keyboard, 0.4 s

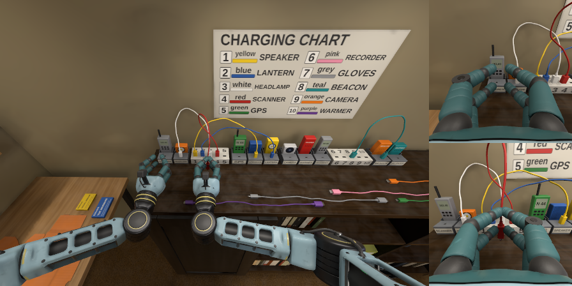R -26 471 398, 1 1 100, 100 0 -1, 0, tips 18 -2 130, 19 7 131, -19 12 130, -19 -10 130. L -200 464 401, 0 1 100, 100 0 0, 13, tips 19 15 131, 19 -14 131, -19 -15 131, -19 14 131. Base. Head 0 43. Camera 575, 0 68 73, 100 0 0

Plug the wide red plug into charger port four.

R> a1 L> a1 B 3 98 -0.1
